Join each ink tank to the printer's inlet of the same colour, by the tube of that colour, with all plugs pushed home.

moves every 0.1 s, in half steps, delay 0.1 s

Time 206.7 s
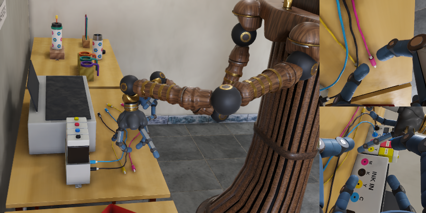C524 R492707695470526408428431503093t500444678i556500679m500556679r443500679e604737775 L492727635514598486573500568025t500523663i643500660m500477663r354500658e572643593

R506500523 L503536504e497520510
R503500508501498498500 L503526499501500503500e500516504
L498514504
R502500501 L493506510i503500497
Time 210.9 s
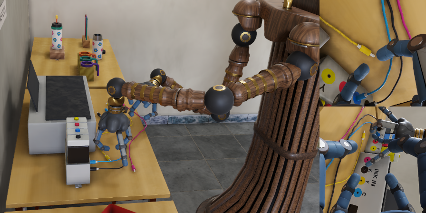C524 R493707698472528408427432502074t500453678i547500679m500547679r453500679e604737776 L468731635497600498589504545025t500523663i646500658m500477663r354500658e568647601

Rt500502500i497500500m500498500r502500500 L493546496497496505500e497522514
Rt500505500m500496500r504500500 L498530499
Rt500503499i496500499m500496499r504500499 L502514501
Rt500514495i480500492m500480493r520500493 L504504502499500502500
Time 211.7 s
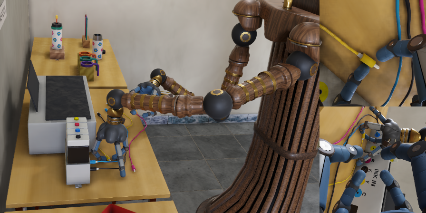C524 R493707698472527408427432502050t500464676i532500675m500533675r466500675e604736776 L466740634493600496588507547025t500522662i646500658m500477663r354500658e568650602

Ri511500504 Lt500496501m500506500
hold
Lt500496501m500506499
Lt500496501m500506499
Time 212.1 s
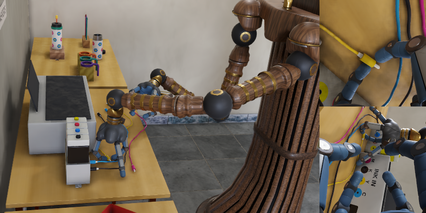C524 R493707698472527408427432502065t500458678i543500679m500542678r458500679e604736776 L466740634493600496588508547014t500517662i646500658m500483663r354500658e568650602

L502500501t500496501m500505500
Lt500501501m500501500
Lt500499499i498500502m500504497r502500502
Lt500497497i495500505m500507494r506500505
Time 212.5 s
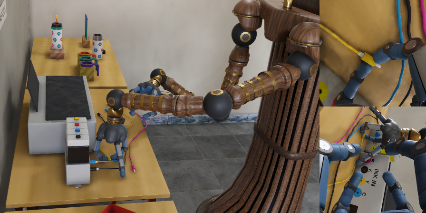C524 R493707698472527408427432502065t500458678i543500679m500543678r458500679e604736776 L466740634493600496588508547010t500515662i646500658m500485664r354500658e568650602

Lt500495497i493500506m500509493r508500506
Li492500507m500509494r508500506
R502500496 L502498501r508500506
R498500490 L503492499i492500506m500508495r508500506
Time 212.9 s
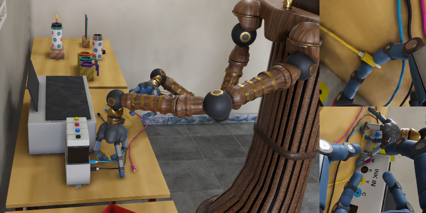C524 R493707697472527408427432502065t500458678i543500679m500543678r458500679e604736775 L466740634493600497588508547008t500514662i642500661m500486662r362500664e568650602

R495502479 L504482500i491500507r508500505
R493504470 L502472501i492500506r508500505
R494504468 L502456501500502500500i492500505r508500505
R493504470 L504446502500504500500i492500505r508500505
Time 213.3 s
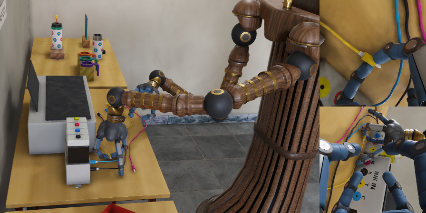C524 R491708692472528408427432502065t500458678i543500679m500543678r458500679e602736775 L466736634493600496588508547008t500514662i633500668m500486663r371500669e568648600

R496502478 L508448506500510500500i493500505r508500505e496472496
R498500486 L512460508501518498500i492500504r509500504
L512474511500526496500i495500503r508500504
L515486514500532496500i499500500
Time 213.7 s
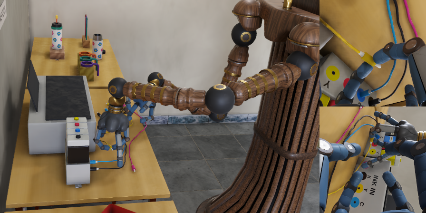C524 R490708687472528408427432502065t500458678i543500679m500543678r458500679e601736774 L468726635493600497593507537008t500514662i623500674m500486663r381500675e569643598

L518492518500534496500i498500501
L519494516500536496500
L517494515502536496500e496496503
L517494515502534496500e496494503
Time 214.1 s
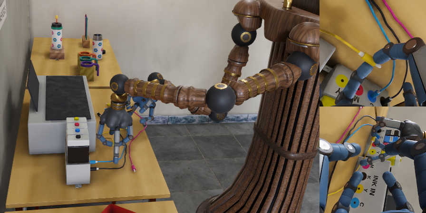C524 R490708688472527408427432502065t500458678i543500679m500543678r458500679e601736774 L471724639496600499599504511008t500514662i621500675m500486663r385500677e569642597

L517492515500534496500
L517492515500534496500
L517494515502532496500
L513494513502528496500
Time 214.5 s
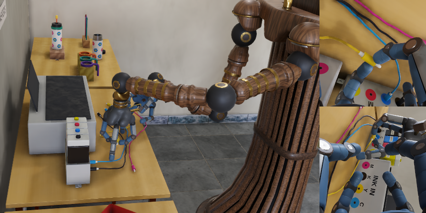C524 R490708688472527408427432502065t500458678i543500679m500543678r458500679e601736774 L475723642499600500598501481008t500514662i621500675m500486663r385500677e570642597

L509496509499518497500
L506496505498510499500
hold
hold
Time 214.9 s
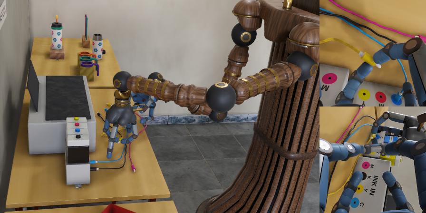C524 R490708688472527408427432502065t500458678i543500679m500543678r458500679e601736774 L476723643500600500596500471008t500514662i621500675m500486663r385500677e569641597

hold
R495506484t500504500i495500500m500496500r505500500 L504498502
R487514464
R479522440t500504500i495500500r505500500 L502498501500502500500
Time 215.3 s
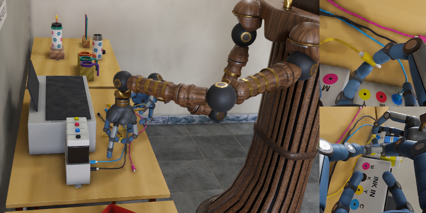C524 R488710684472528408427432502060t500461678i540500679m500540678r461500679e599736774 L476722644500600500596500472008t500514662i621500675m500486663r385500677e569641597

R474528418t500504500i495500500m500496500r505500500
R472530405t500504500i495500500m500496500r505500500
R473528406t500504500i495500500r505500500
R478524415t500504500i495500500m500496500r505500500
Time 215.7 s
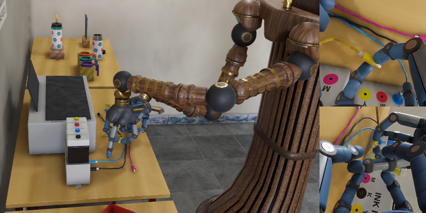C524 R482717664472528408427432502051t500465678i534500679m500536678r466500679e590734770 L476723644500600500596500471008t500514662i621500675m500486663r385500677e569641597

R480520429t500504500i495500500m500496500r505500500
R489512452t500504501i495500500m500496501r506500500
R497504474t500504500i495500500m500496500r506500499
R500500491t500504500i495500500m500495500r506500499
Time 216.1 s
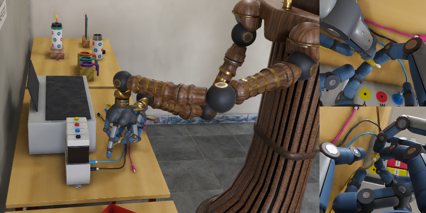C524 R478720652472528408427432502041t500471679i528500679m500531679r471500679e585732767 L476722643500600500596500471008t500515662i621500675m501487662r385500677e569641597

R502498496t500505500i495500500m500495500r506500500
R501498498t500505500i495500500m500495500r506500500
R501498498t500505500i494500500m500495500r506501500 L502500501
Rt500505500i494500500m500495500r507501499
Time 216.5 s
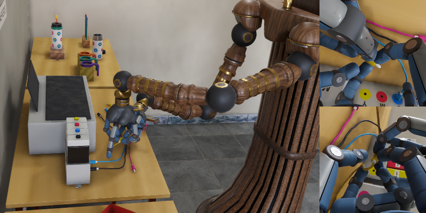C524 R478720652472528408427432502029t500477679i522500679m500525679r477500679e585732767 L476723643500600500596500471008t500515662i621500675m501487662r385500677e569641597

R500500500t500505500i494500500m500495500r506500499
R500500500t500505500i494500500m500495500r506500500
Rt500505500i494500500m500494500r505500500
Rt500505500i494500499m500494500r505500500
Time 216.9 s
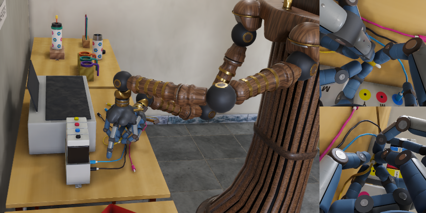C524 R478721651472528408427432502018t500482679i517500680m500520679r483500679e584732767 L476723643500600500596500471008t500515662i621500675m500486663r385500677e569641597

R502498501t500505500i499500499m500494500r506500500
Rt500505500m500494500r506500500
Rt500505500i501500499m500494499r506500499
Rt500500499m500494500r502500499
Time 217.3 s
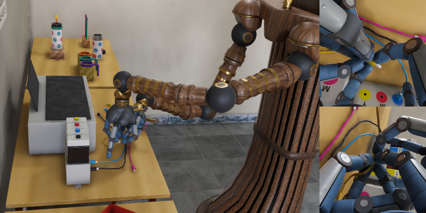C524 R478720651472528408427432502007t500488680i516500679m500514680r488500680e584732767 L476723643500600500596500471008t500515662i621500675m500486663r385500677e569641597

Rt500502499i497500499m500497499r504500498
Rt500507496i490500495m500490494r511500494 Lt500497498i499500500m500506496
Rt500512494i484500492m500484490r518500490 Lt500499499m500502499
Rt500512493i484500491m500483489r518500489 L501498498t500501500i501500500m500499500
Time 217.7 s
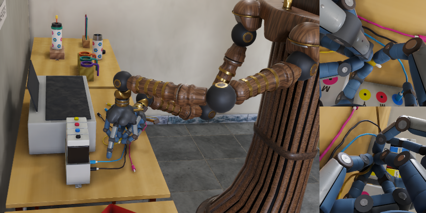C524 R478720651472527408427432502004t500489679i514500678m500512679r490501679e584732767 L476723643500600500596500471010t500515662i619500676m500486663r385500677e569641597

Rt500509495i487500493m500486492r515499492 L500496496t500501500i501500500m500499500
Rt500509495m500487492r514499492 L498492490t500502499m500498499
L496486480t500502499m500498499e497488501
R502498501r514499492 L494478472t500507500i511500493m500492500r486500493
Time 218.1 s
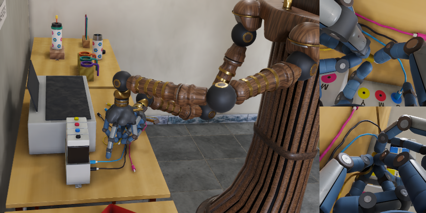C524 R478721651472528408427432502003t500489679i514500678m500512679r490501679e584732767 L475721640500600500596500471014t500518662i621500675m500484662r384500677e569640596

L492460467t500505501i514500491r483500491
L491444464t500504501i515500490r479500487
Rt500510495i487500493m500486492r515499491 L493432461i515500489r484500489
Rr516499491 L497428461500502500500i512500491r486500490e501464494
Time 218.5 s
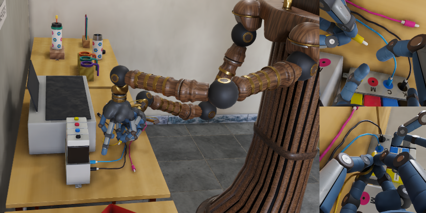C524 R478721651472528408427432502002t500489679i513500678m500511678r490502679e584732767 L473708631500600500596500470025t500522663i639500663m500477663r361500664e571634594

R500498500500504500500t500510494i486500492 L509436455500506500500i509500493r491500493e513468482
R497500496500508500500t500510494m500485491r516498490 L523452445500508500500e524474470
R494502490500516500500 L538472434500512500500
R491502487500524500500 L546484427500516500500r499500499
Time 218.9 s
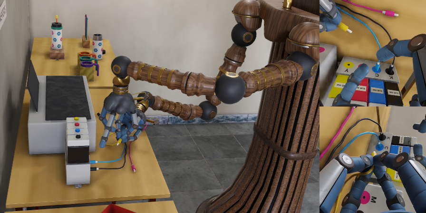C524 R476721650464528411427432509002t500490679i512500677m500511678r490502679e586732766 L479699618500600500593500463026t500522663i645500658m500477663r355500658e577628586

R488502483499528502500t500511494i487500492r517498490 L549490424500518500500
R486504484499532502500t500512493i485500491m500483489r519498488 L551492425500518500500i501500499e544498457
R484504483499536502500e513498487 L547494434501516498500r498500498e543494463
R484504483499536502500 L540494444501514498500r498500498
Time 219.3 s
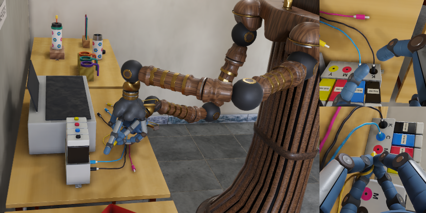C524 R472722646443527423432431526001t500490678i511500677m500511678r490502679e590732764 L489698602500600501587501451026t500523663i645500659m500477663r356500659e589627575

R484506483499534502500 L528496463498510499500
R483502480499536502500 L517494479498506499500
R483502480499536502500 L508498493r497500497
R484502483499536502500 L503498499
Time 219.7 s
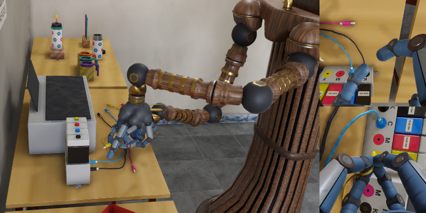C524 R467724642427526437440431541001t500490678i511500677m500511678r490502679e590732758 L492698597500600500585500447026t500523663i645500659m500477663r356500660e594628571

R484504483499536502500
R483504480499536502500
R483502480499534502500
R483502480499534502500
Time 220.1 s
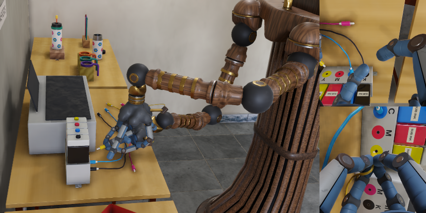C524 R463725638413525458453431555001t500490678i511500677m500511678r490502679e588729748 L492698597500600500585500447026t500523663i645500659m500477663r356500660e594628571

R484502483499532502500
R488500485497528501500
R491500491498520499500
R496498496500512500500
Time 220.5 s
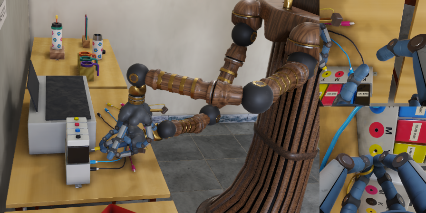C524 R459726635406524477466431564001t500490678i511500677m500511678r490502679e584725738 L492698597500600500585500447026t500523663i645500659m500477663r356500660e594627572

hold
hold
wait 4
R500498504 L500498504
hold
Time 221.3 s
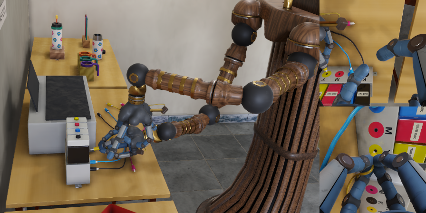C524 R459726635406524478467431565001t500490678i511500677m500511678r490502679e584724737 L492698597500600500585500447026t500523663i645500659m500477663r356500660e593627572

hold
hold
R498498504
R492498503
R488496501
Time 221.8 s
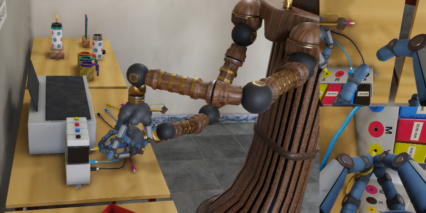C524 R458726635406524478467431565001t500490678i511500677m500511678r490502679e583724737 L492698597500600500585500447026t500523663i645500659m500477663r356500660e593628572

R487496500
R487498500
R489500499t500510494i488500492m500485491r516498490
R494504499t500508495i490500494m500488493r514498492
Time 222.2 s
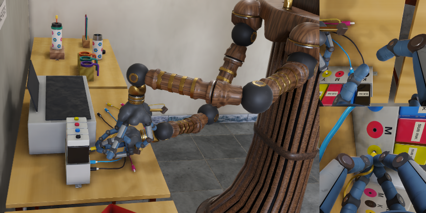C524 R455726635405524478467431565001t500490678i511500677m500511678r490502679e581722735 L492698597500600500585500447026t500523663i645500659m500477663r356500660e593627572

R496506500t500509495m500487493
R491508500t500510494i488500493m500485491r516498490
R487508500t500507496i492500495m500490494r512498493
R480508499t500505497i495500497m500493496r509499495
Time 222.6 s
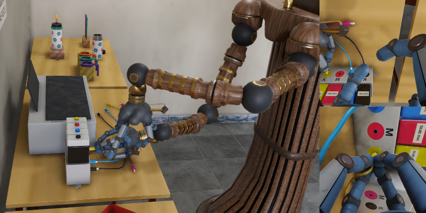C524 R454727634405524478468431565002t500489679i511500677m500511678r490501679e581722735 L492697597500600500585500447026t500523663i645500659m500477663r356500660e593628572

R479504501t500506497i494500497r510499495
R480502504t500508496i493500497m500492496r511499494 L501498503
R478502504t500509495i492500496m500491495r513500493
R478504504t500510494i491501495m501490495r514500492
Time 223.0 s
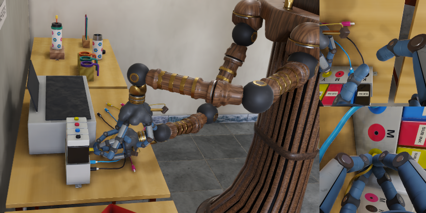C524 R453727634405524478467431565002t500487680i511499677m499510677r490500679e580721734 L492697597500600500585500447026t500523663i645500659m500477663r356500660e593628572

Rt500511494i490501495m501489494r515500491
Rt500512493i489501494m501487493r516500490
Ri488501493m501486492r517500489
hold
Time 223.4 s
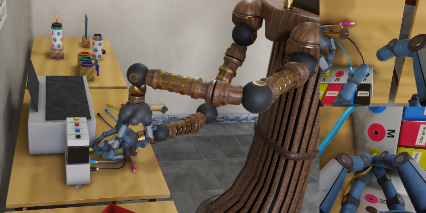C524 R452727634405524478467431565002t500488679i511499676m499510677r490500679e580721734 L492697597500600500585500447026t500523663i645500659m500477663r356500660e593628572

R487502504t500510495i491501496m501490495r513500493
R491502504t500508496i494501498m501493497r511500495
R496502504t500506497i496501499m501495498r509500496
R499502506t500505497i498500499m500496498r507499496
R501502507i498500499m500497498r506499496
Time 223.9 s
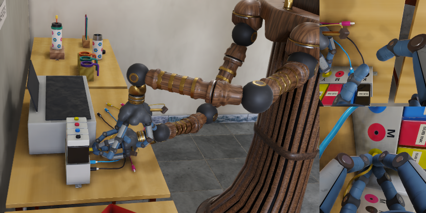C524 R452727634405524478467431565003t500488680i512500677m500510678r490501680e580722735 L492698597500600500585500447026t500523663i645500659m500477663r356500660e593628572

R504502506t500504498i499500500m500498499r506499497
Rr505499497
R502500505i499500500r505499498
R502500505m500498500r504499498
Rt500503498
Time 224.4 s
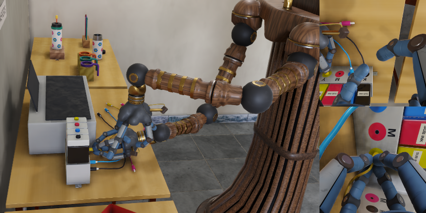C524 R453728635405524478467431565003t500487680i513500678m501510679r490501680e580722735 L492698597500600500585500447026t500523663i645500659m500477663r356500660e593627572

Ri500499500m500499500r503499498
Rt500492501i510500502m500511502r492499501
R504498504t500474502i530500503m499532503r473499502
R507496504t500462500i544500502m499544500r456499500
R508492502t500467498i535500499m500534498r464500499
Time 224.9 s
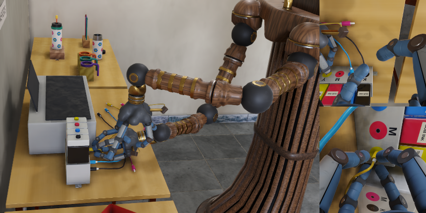C524 R453727635405524478467431565063t500459681i544500681m500542680r462500680e581722735 L492698597500600500585500447026t500523663i645500659m500477663r356500660e593627572

R511490505t500479498m500522498r469500497
R514494507t500486498m500513499r477500497
R520486510t500491499m499512501r480499498
R528472512t500494499i501500500r483498499
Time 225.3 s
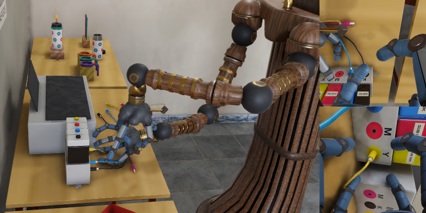C524 R457724636406524478467431565098t500440678i556500679m500558679r440501677e582723736 L492698597500600500585500447026t500523663i645500659m500477663r356500660e593627572

R538458514m500501500r488498500
R546448516500496500500t500499500m500498500r498499501 L504496502
R549456523500490500500t500501500r507500502 L501498494
R546468532500482500500t500502500r510500502 L501500485
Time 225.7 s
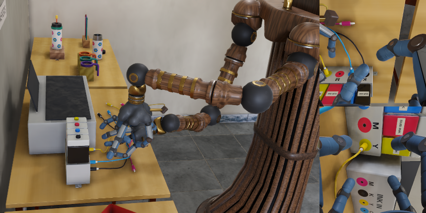C524 R465715639407525474464431563099t500439678i556500679m500558679r435500678e587727741 L492698596500600500585500447026t500523663i645500659m500477663r356500660e593628572

R540482540500474500500t500503500r509500501 L499504484500494500500
R537490548500468500500t500503500 L497512487500486500500
R536494549500466500500t500503501 L499522502500480500500
R535496551500464500500 L504528520499474502500e493516505
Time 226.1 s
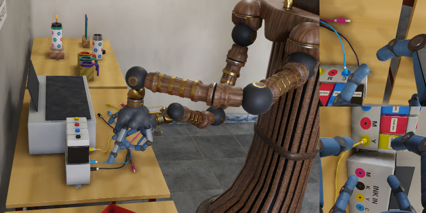C524 R476713648417526451448431551095t500443679i556500679m500557679r443500679e596733755 L491702594500600501591500458026t500523663i645500659m500477663r356500660e594630572

R533496550501464498500e534516553 L503530533499470502500e492514507
R534494548501464498500 L504532540500466500500e488520510
R537494548500464500500 L505536543500466500500e488524510
R540492545500466500500 L505536543500468500500
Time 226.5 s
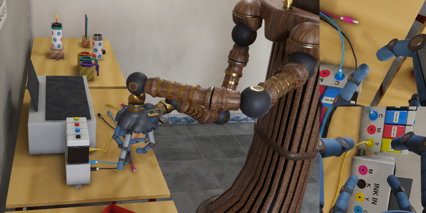C524 R484712658433527431436431535094t500443679i556500679m500557679r443500679e604736766 L492710603500600500599500483026t500523663i645500659m500477663r356500660e593633573

R553494538500470500500 L505536543500468500500
R565490531498476499500 L504534540500466500500
R582490523498484499500 L506534541500466500500
R590490516500488500500 L506534541500468500500
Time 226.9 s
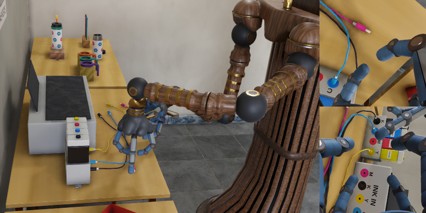C524 R501710663445527421431432525094t500444679i556500679m500557679r443500679e614738772 L493718611500600500600500509026t500523663i645500659m500477663r356500660e591639575

R588492513501490498500 L505530538500472500500
R575494511501494498500 L503526533500476500500e489516512
R553496506500496500500 L502518523499482502500e491508509
R534496504 L502510514499490502500
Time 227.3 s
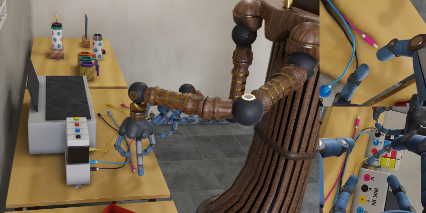C524 R515709665448528419430432521094t500444679i556500679m500557679r443500679e625737778 L493723617500600500597500526026t500523663i645500659m500477663r356500660e589642577

R516498504 L503504508500496500500
hold
hold
L502498501
